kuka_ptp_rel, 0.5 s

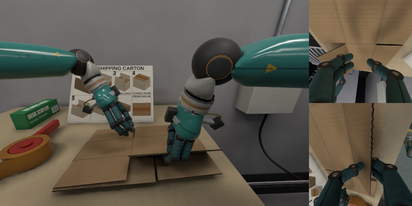R joints 69 43 -67 106 -118 72 72, 459 -42 71, 23 24 -94, -97 -5 -25, 0, tips 0 0 141, 12 13 145, -12 16 145. L joints 70 41 -58 69 -79 71 36, 546 82 92, -5 -54 -84, 100 3 -8, 31, tips 0 24 146, 12 -25 147, -12 -23 147. Torso joints 482. Base. Head 0 20. Camera 201 0 298, 94 0 -34, 0 -100 0

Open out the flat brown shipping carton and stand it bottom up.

R: PTP_REL {A1 -2.36, A2 7.13, A3 0.19, A4 2.80, A5 1.54, A6 -3.15, A7 -3.08}
L: PTP_REL {A1 -1.06, A2 1.15, A3 -0.94, A4 7.72, A5 -1.99, A6 -2.46, A7 6.30}
L: GRIP(13.1)
L: SET_thumb({thumb_x 0.0, thumb_y -7.3, thumb_z 0.0})
L: SET_index({index_x 0.0, index_y 7.0, index_z 0.0})
L: SET_middle({middle_x 0.0, middle_y 8.5, middle_z 0.0})
